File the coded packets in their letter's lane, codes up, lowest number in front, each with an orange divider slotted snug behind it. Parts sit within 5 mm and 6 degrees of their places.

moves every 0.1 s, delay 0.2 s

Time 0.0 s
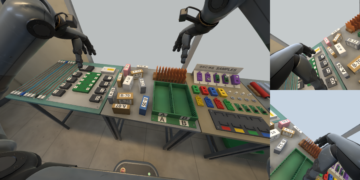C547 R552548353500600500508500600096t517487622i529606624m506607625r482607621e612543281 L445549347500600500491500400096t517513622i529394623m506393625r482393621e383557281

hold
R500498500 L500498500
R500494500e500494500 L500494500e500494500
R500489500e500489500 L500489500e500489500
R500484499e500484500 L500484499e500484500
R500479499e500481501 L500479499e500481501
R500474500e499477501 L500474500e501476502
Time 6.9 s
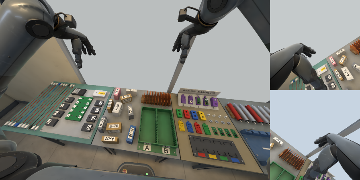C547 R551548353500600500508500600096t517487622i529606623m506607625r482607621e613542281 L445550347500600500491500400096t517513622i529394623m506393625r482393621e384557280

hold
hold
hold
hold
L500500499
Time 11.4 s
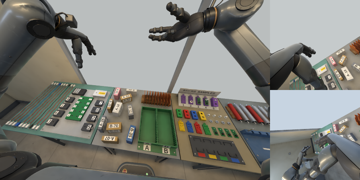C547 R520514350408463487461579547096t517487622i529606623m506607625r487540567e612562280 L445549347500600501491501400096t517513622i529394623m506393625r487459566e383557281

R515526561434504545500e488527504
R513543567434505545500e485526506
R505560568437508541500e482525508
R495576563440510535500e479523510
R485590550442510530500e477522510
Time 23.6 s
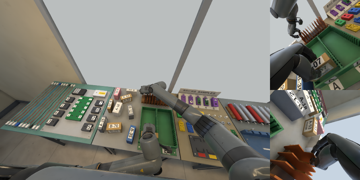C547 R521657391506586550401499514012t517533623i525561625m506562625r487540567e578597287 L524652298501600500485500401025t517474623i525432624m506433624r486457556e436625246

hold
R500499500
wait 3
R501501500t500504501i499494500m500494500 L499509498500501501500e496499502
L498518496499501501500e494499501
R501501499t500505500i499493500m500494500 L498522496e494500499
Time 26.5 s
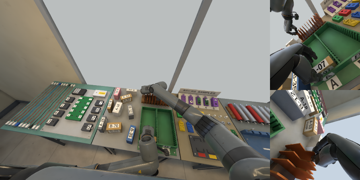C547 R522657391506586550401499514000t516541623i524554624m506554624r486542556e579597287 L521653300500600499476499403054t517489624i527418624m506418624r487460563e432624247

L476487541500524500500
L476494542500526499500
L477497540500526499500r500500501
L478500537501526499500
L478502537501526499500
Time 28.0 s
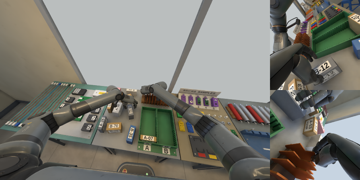C547 R522658390506586550401499514000t516541623i524554624m506554624r486542556e579597286 L491658352502600501401502484056t517490624i527418624m506417624r487460567e405593288

hold
hold
R500480500500502500500 L500511499
R498459500500504500500 L499521499500500501500
R494448496500510499500 L499522498
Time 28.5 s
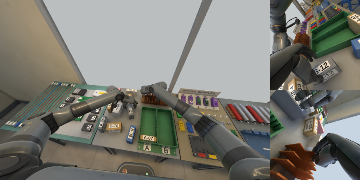C547 R522654390506586550401499515000t516541623i524554624m506554624r486542556e580597286 L491660352502600501401502484056t517490624i527418624m506417624r487460567e405593287

R488447489500517499500 L500517499500500501500
R487454474501522499500 L500510500
R488464459501524499500
R493476451501525499500e496526474
R496484447502526499500
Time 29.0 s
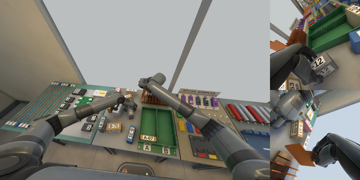C547 R517627377525586545413500549000t516541623i524554624m506554624r486542556e585600281 L491667352500600501401500484056t517490624i527418624m506417624r487460567e408596287

R498491447501527499500
R498495448501527499500
R500499449500526498500
R501502449500526498500
R501505447500526498500
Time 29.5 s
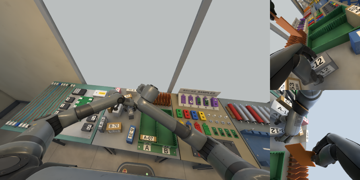C547 R518623348544585529447499585000t516541623i524554624m506554624r486542556e579613267 L491667352500600501401500484056t517490624i527418624m506417624r487460567e408596287

R501508446500526498500
R502511446499526498500
R502515445499525498500e476516467
R502522446499523498500e478515462
R501529449499521498500t507534482i498480491m500483490r500501500e483512461
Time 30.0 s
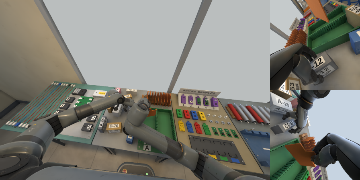C547 R520628322553584508488498599000t516541623i524554624m506554624r486542556e568622253 L491667352500600501401500484056t517490624i527418624m506417624r487460567e407596287

R499534460499516498500e489507466
R497534473499510499500
R498523486499505499500
hold
R500501500499500500500
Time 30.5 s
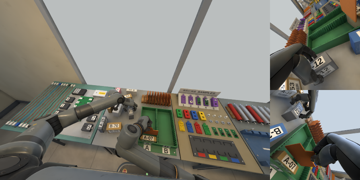C547 R520643303555583493514499599000t516541623i524554625m506553624r486543556e564625237 L491667352500600501401500484056t517490624i527418624m506417624r487460567e407596288

hold
R500501499 Lt500497500i500503500m500503500
R501505496501497501500 L500500499t500495500i499505500m500505500
R501508494502495503500e509500484 L500501500t500495500
R500508495e503501482 L500501500t500495500i500505500m500505500
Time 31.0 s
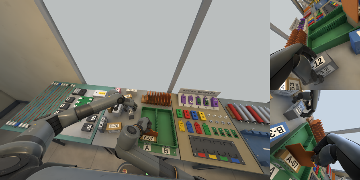C547 R520644302554584494513499599000t516541623i524554625m506553624r486543556e565625236 L491667352500600501401500484052t517488624i527420624m506419624r487460567e408596287

R499506498e498501488 L500501500t500496500i500504500m500505500
R499505500500499500500e499500494 L500501500t500496500i500504500m500505500
R500504500 L500502500t500496500i500499500m500505500
R502504500 L500501500t500496500m500505500
R503506499e499500491 Li500501500m500501499
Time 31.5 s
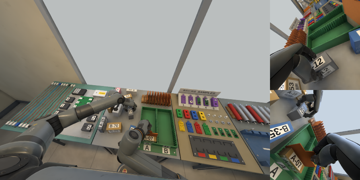C547 R520647301553585497509498600000t516541623i524554625m506553624r486543556e565625231 L491668352500600501401500484040t517482624i526425624m506426625r487460567e408596287

R502508499e496500488 L500499500t500491499i500505500m500503499r500500497
R500507500e495500490 Lt500487497i499507499m500504498
R499504500 Lt500488498m500506499r500500497
Lt501487497i499507499m500508498r500500497
Lt501488498r500500497
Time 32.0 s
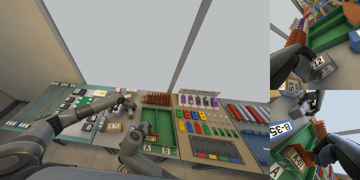C547 R521650301553585497509498600000t516541623i524554625m506553624r486543556e564625226 L491668352500600501401500484037t517480623i526426624m506426624r487460564e408596287

hold
Lr500500497
hold
Ri498479489
Lr500499498
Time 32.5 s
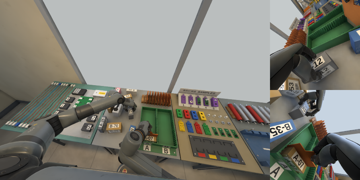C547 R521650301553585497509498600000t516541623i524554625m506553624r486543556e564625226 L491668352500600501401500484037t517480623i526427624m506427624r487460559e408596287

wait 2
R503503499501500503500 Lt502488498r500499499
R505507499501500505500
R505510499501500505500
R503512499
R501512500500500502500
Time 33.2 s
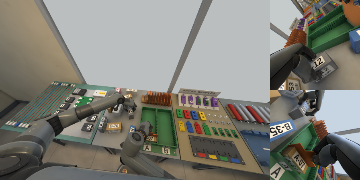C547 R522652301549587498510497600000t516540623i524553625m506553624r486543556e567625224 L491668352500600501401500484037t517480623i526427624m506427624r487458557e408596287

R500511500
R500508500
R500505500
R500503500
hold
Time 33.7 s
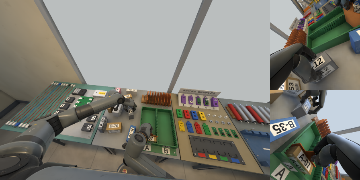C547 R522658301546589498510497599000t516540623i524553625m506553624r486543556e568624223 L491668352500600501401500484037t518480623i526427624m506427624r487458557e408596287

hold
Rt503518493i499489496m500492496
R500502499t501500500i500499500m500499500
R500503499t500499500i500501500m500501500
Rt500499500i500502500m500502500
R501503500t500499499i500502499m500502499
R501499501t500498500i500503500m500503500
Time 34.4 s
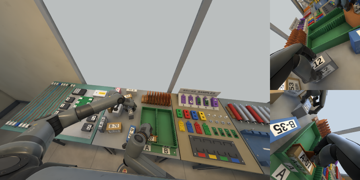C547 R522659301546589498510497599001t516538623i524555625m506555624r486543556e568624223 L491668352500600501401500484037t518480623i526427624m506427624r487458557e408596287

R501482506500497499500t500494500i501506500m500506500r500498504
R501465515500493499500r500497506
R502467532500487500500t501496500r500497506
R503478548499480500500t501499500i500501500r500499506e514498534
R504487553499476500500r500500505e521495536
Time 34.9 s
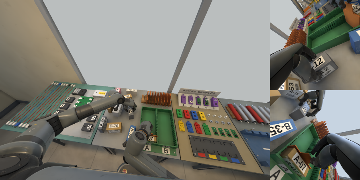C547 R523650306547588501502497600012t516532623i525561625m506561624r487541561e569625228 L491668352500600501401500484037t518480623i526427624m506427624r487458557e408596288

R505490552499474500500 Lt500487498r500499499
R505493548500474500500
R504495545500474500500 L500499499
R504497545500474500500 L500499499
R505498545500474500500
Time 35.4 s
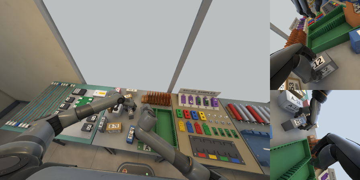C547 R525643336542588524452499588013t517532623i525562625m506562624r487540566e580620246 L491668352500600501401500484037t517480624i526427624m506427624r486457556e408596287

R506500546500474500500
R506501546500473500500e524474534 L500496500
R506501547500473501500e522470537 L500479500
R506502549500474501500 L503460498500499500500
R506505552500474501500 L514454490500494500500
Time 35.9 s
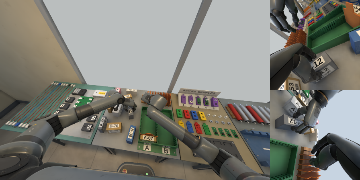C547 R526643359529587540419500558013t517532623i525562625m506562624r487540566e592608264 L491666351500600500401500484037t517480624i526427624m506427624r486457556e406595287

R507508554500475500500 L527459479500487500500
R507512547501479501500 L537469470500482500500
R506516536501484501500 L544476465500479500500
R503512519 L547481462499477500500
R501504505500498500500 L546484463500475500500
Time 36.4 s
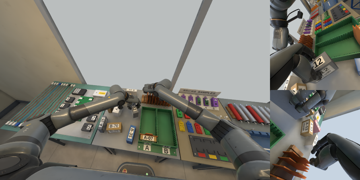C547 R528647386509587549402500518013t517532623i525561625m506562624r487540566e590592285 L503646341500600501407500464037t517480624i526427624m506427624r486457556e406597284

L546486462500474500500
L547488462501473500500
R501500500 L547491463501473500500
L546495463500474500500
L546498461500475500500
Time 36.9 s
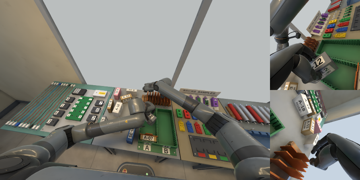C547 R528649389507587550401500514013t517532623i525561625m506562624r487540566e588591287 L528638321500600501435501424037t517480624i526427624m506427624r486457556e430614279

L545503460501476500500
L542513460501478500500e553505481
L536524463500481500500e542497492
L520533475500486500500e521492508
L506536486500491499500e505491516
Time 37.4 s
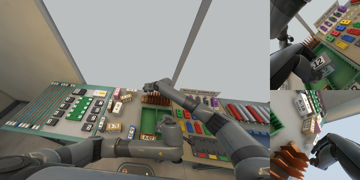C547 R528649389507587550401500514013t517532623i525561625m506562624r487540566e588591287 L552641300500600501475501403037t517480624i526427624m506427624r486457556e460618272

L499523495e499495511
L498508499e498498504
L499500500499500500500e499500501
hold
R500501499 L500501499
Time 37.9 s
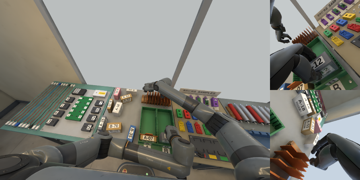C547 R528649389507587550401500514013t517532623i525561625m506562624r487540566e588591287 L556653294500600501486501401037t517480624i526427624m506427624r486457556e462615275

R500508500500500501500 L500508498500501499500t502487498e497497506
R500516499 L499516497499502499500e495495510
R499518500 L498520497499501499500e496498506
R497516500 L499521498e498501500
R497510499 L500521498
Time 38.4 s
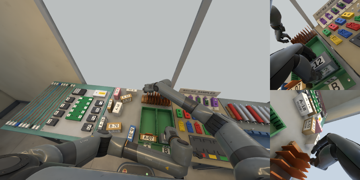C547 R528655389506587549401499514013t517532623i525561625m506562624r487540566e586593286 L556659293501600500484500401037t517480624i526427624m506427624r486457556e460614278

L500518498
L500510499
hold
L500500500
hold
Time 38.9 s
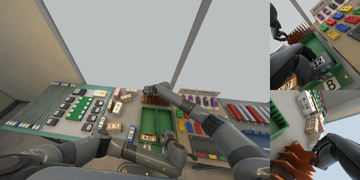C547 R527657389506587550401499514013t517532623i525561625m506562624r487540566e585594287 L556667293502600500485500401037t517480624i526427624m506427624r486457556e460615277

Rt500502500i500497500m500498500 Lt501490498i500505499m500505499
Rt500504500i499494500m500496500 Lt500497500i500502500m500502500
R501500500t500504500 L500501500t500501500i500499500m500499500
R502501500t500504500i499494499m500496500 Lt500501500i500498500m500499500
Rt500504500i499494499m500496500 L499502499t500501500i500498500m500498500
R501501500t500504500i500496500m500496500 L500501500t500502500i500497500m500497500
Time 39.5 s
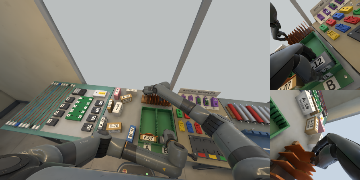C547 R528657389506587550401499514003t517536623i524555625m506557624r487540566e585594287 L556667293502600500485500401040t517482624i526425624m506426624r486457556e460615277

R501501500t500499500i500501500m500496500 L500496500t500506500i501495500m500494500r500501502
R501500500t500501499i500499499m500501500 L500482500t500510500i501489500m500489500r500501505
R501500500t502515495i499492497m500495497r500500499 L497468501500501500500t500512500i501488500m500488500r500501505
Rt504529487i499485494m500489494r500500497 L486463504500505500500r500501505e484495514
R500496500t505536481i498480491m500484491 L472465507500510500500r500501505
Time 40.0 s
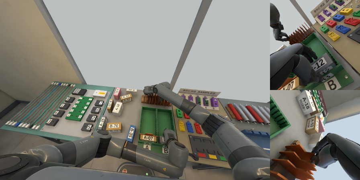C547 R528658389506587550401499514000t517537623i524554624m506554624r487540566e585594287 L555659293502600500484500401059t517491624i527415625m506415625r487458560e459615278

R498479498i498480490r500500497 L457475512500515500500r500501505
R496461494r500500497 L446486517500519501500e433485520
R490458478500502500500 L443492521500522501500e425475518
R485465460500506500500t506533482r500500497 L445495523500524501500e424466512
R485475447500514500500 L447498524500525501500e428458507
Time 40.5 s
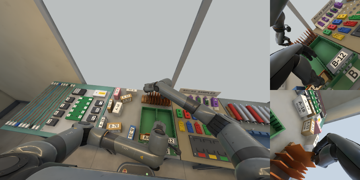C547 R526644385506587550401499515000t516540623i524553625m506553624r487540562e592591284 L532648300501600500455500411068t517496624i527411625m506411625r487459566e429607288

R488481441501522500500i498480490r500500497e509530460 L449499526500526500500t500499500e434450502
R493487443501526500500e499535458 L451500528500526500500e444446499
R498490446501527500500e493532460 L453500529499525501500e456443498
R503494450501527499500r500501498 L455501531499525501500e468442501
R508496453501527499500 L457502533500525500500e479442504
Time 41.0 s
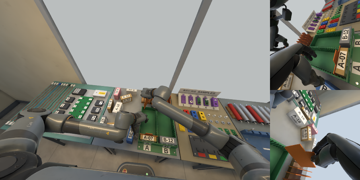C547 R523634352527586543417498555000t516540623i524553625m506553623r487540558e597605264 L502647316499600500415499447068t517496624i527411625m506411625r487459566e397581289

R511498460501524499500 L463502531500522500500
R512499467501520499500r500502499 L469502528500519500500
R512500471500518499500 L472503526500517500500
R511501475500517500500 L475503525500514500500
R512502478500515499500 L477503525500512501500e510481510
